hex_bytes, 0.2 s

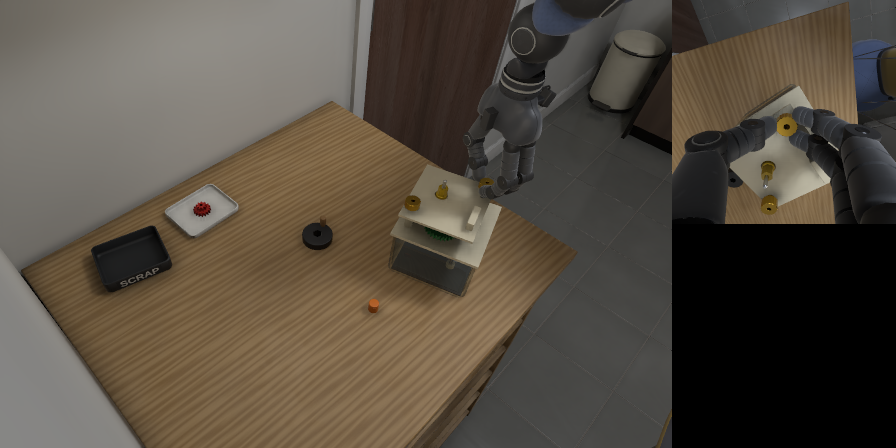R 277 579 633, 0 100 0, 45 0 -90, 14, tips 0 -19 176, 15 19 178, -15 17 178. Base. Camera 754, 2 74 67, 100 -3 0

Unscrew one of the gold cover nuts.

7F17FE80A7FA7F2351FF5800800800800800800800800800800800800
